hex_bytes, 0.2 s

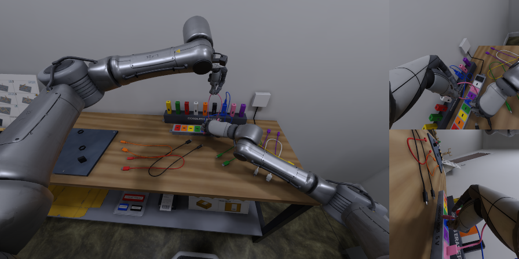R 61 492 528, -26 67 70, -91 -41 6, 13, tips 15 30 134, 16 71 136, 7 47 80, -11 43 72. L 87 280 530, 0 100 0, -62 0 -79, 0, tips 19 -45 124, 19 -58 125, 7 -48 70, -11 -46 62. Base. Head 4 42. Camera 556, 0 68 74, 100 0 0

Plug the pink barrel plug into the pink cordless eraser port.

7F47F484F800800800FFF80D88F7DA81A77C7DA8027FD7EC8018037F0800800800800800800FFF800800800800800800800800800800800800800800800800800
